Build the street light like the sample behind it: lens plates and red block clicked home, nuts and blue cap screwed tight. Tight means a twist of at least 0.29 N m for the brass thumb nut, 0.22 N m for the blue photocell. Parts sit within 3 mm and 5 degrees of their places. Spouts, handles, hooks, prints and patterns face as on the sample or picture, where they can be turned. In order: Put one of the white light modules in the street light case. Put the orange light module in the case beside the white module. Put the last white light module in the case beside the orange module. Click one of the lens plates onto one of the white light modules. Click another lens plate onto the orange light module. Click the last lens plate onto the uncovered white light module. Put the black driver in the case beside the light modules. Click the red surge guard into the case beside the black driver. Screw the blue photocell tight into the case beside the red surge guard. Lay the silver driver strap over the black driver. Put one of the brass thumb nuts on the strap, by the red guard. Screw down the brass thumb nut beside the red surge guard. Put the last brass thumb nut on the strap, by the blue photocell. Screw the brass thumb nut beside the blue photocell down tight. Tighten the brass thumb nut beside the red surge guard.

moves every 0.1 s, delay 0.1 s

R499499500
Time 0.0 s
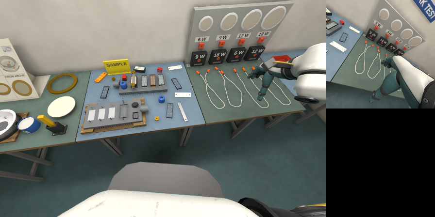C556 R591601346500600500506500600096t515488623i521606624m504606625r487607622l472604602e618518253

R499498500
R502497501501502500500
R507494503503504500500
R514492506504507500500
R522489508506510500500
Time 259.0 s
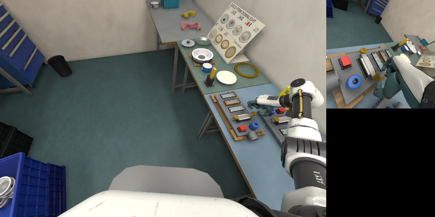C555 R626658355499600500428500569020t517522607i517572608m506544575r490540566l478539560e597598278

hold
R499499498500500499500
R499498498
hold
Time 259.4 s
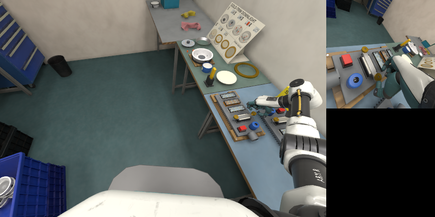C555 R626659355500600500426500568020t517522607i517572608m506544575r490540566l478539560e597597280

hold
R499503498
R499508498
R498509498
R498506498
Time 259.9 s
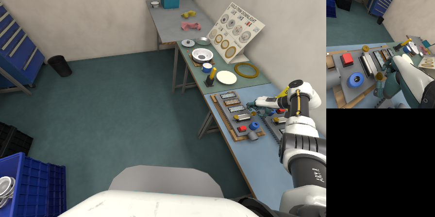C555 R627662355500600500426500568020t517522607i517572608m506544575r490540566l478539560e596596282

R498503498
hold
hold
hold
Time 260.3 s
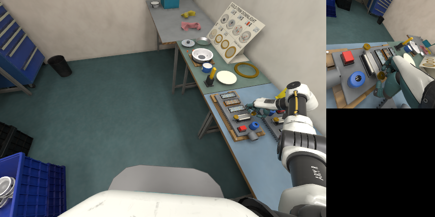C555 R626664355500600500426500568020t517522607i517572608m506544575r490540566l478539560e595596283

hold
hold
hold
R498497497
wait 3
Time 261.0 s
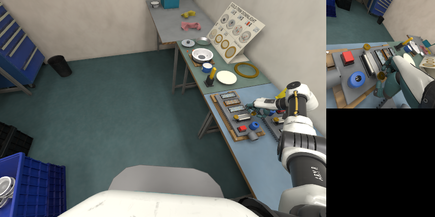C555 R626663355500600500426500568020t517522607i517572608m506544575r490540566l478539560e596596282

Rt501505500i500495500
R498498499
Ri501495500
Ri500495500
Rt500501500i501495500
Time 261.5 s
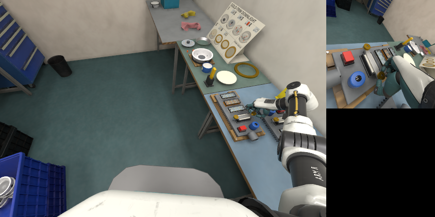C555 R626664355500600500426500568013t517527607i517567608m506544575r490540566l478539560e595596282

Rt500502500i500495500
Rt500500499i501498499m500500499l500500499
Rt500504498i501495497m500500497r500500497l501500498
Rt501509496i502491495l501500497
Rt501510496i502490495m500500497r500500497
R498497498t501511496i502489495m500500497r500500497l501500497
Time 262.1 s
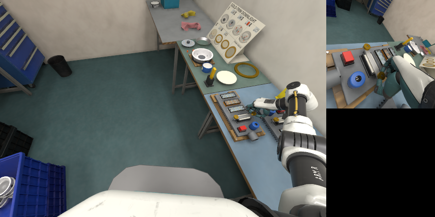C555 R626664355500600500426500568009t517529606i518563607m506544572r490540564l479539557e595596282

Ri501489495m500500497r500500497
Rm500500497r500500497l501500498
Rm500500497r500500497l500500498
Ri502488495m500500497l500500498
